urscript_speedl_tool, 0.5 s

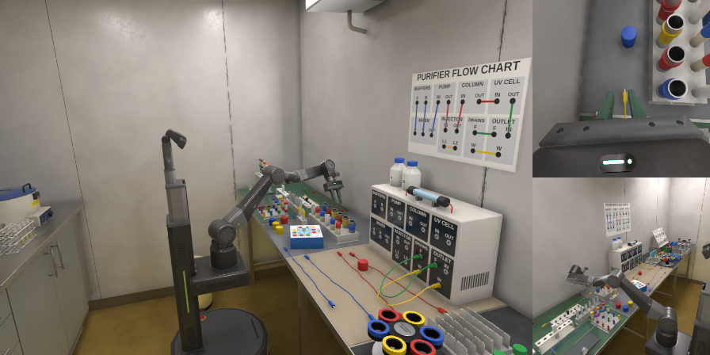R 403 590 1790, 19 86 -47, -93 0 -38, 26. Base. Camera 683, -1 23 97, 100 4 0

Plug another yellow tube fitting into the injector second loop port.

speedl(in_tool([-0.018, 0.000, 0.032, -0.05, -0.03, 0.08]), a=5)
rq_move(195)
set_base([0.000, 0.000, 0.000])
